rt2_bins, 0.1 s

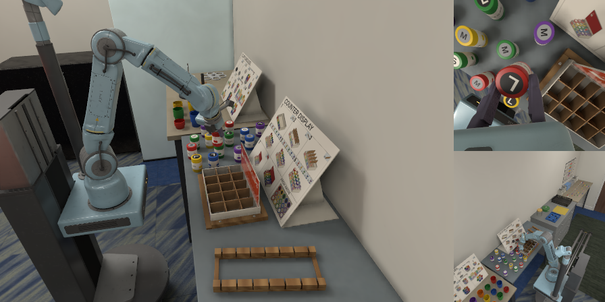R 514 37 154, 29 30 -91, 73 -68 0, 41. Base. Camera 388 -971 694, 12 84 -52, 98 -17 -4

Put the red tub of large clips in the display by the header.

0 134 111 126 128 128 119 142 128 128 128
